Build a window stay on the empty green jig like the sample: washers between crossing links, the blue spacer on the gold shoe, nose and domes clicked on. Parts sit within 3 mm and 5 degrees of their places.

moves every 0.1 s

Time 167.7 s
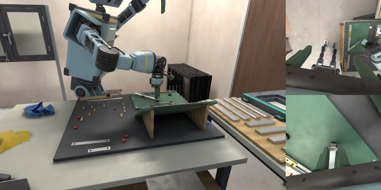C522 R524600480501600499466500406022e461533436 L538477564501600500494500400110e495458617

R500509500
hold
hold
hold
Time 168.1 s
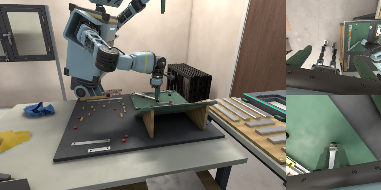C522 R524601480501600499469500405021e461534437 L538477564501600500494500400110e495458617

R500504500e502499498
R499501501500500500510
R500500501
R501498500
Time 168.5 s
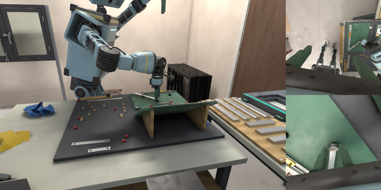C522 R525601480501600499469499405031e462533436 L538477563501600500494500400110e495458617

hold
hold
hold
hold
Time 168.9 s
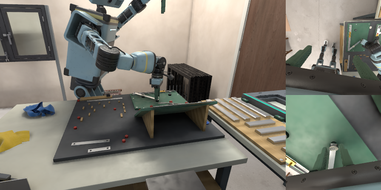C522 R524600480501600499469500405031e462533436 L538477563501600500494500400110e495458617

R500495500
R500490500500500500489
R501491499501500500500
R502496499501500501500
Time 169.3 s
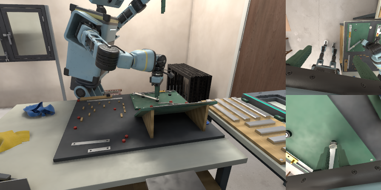C522 R524597480501600500469500405020e462532435 L538477563501600500494500400110e495458617

hold
hold
R500500500
R500500500500500500492
hold
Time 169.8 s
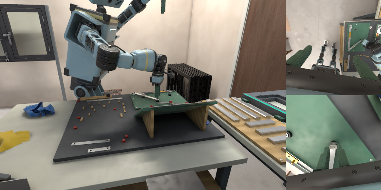C522 R525597480500600500469500405020e462532436 L538477563501600500494500400110e495458617

hold
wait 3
R499501500
R499503499
R499504499
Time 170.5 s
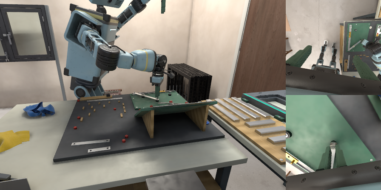C522 R524598480500600500469500405012e462532436 L538477563501600500494500400110e495458617

R500505500
R500505500
R500504500
R500504500
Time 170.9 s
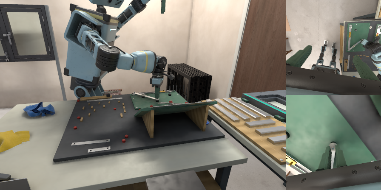C522 R524600480500600500469500405012e462533436 L538477563501600500494500400110e495458617

R500504500
R500504500
hold
hold
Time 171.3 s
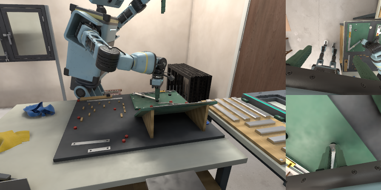C522 R524601480500600500469500405012e462533436 L538477563501600500494500400110e495458617

hold
R500494500
R500488500
R497482495500499500500
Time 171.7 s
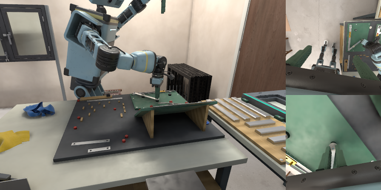C522 R524599480500600500469500405012e462533436 L538477563501600500494500400110e495458617

R492480487500498500500
R482484471500496500500
R472490455500494500516
R467494448500493500500
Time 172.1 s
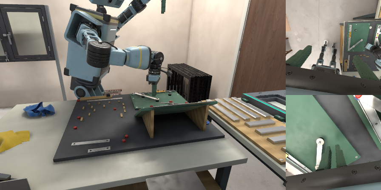C522 R517592468500600500475500403013e451526428 L538477564501600500494500400110e495458617

R467496447500493500500
R468499448500493500500
R468499447500493500500
R468499447500493500500
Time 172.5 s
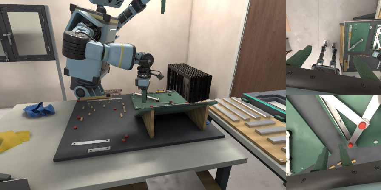C522 R502591445501600500486500401028e431516421 L538477563501600500494500400110e495458617

R468500447500493500500
R467500447500493501500
R468500448500493501500
R468500447500493500500
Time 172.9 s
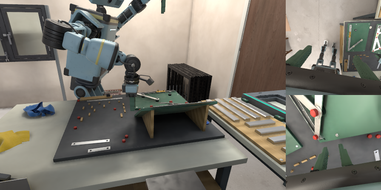C522 R488591422500600500496500400028e417506420 L538477563501600500494500400110e495458617

R468500447500493500500e477486502
R468500447499493500500e482490502
R468500446499493500500e485492502
R469500446500493500500
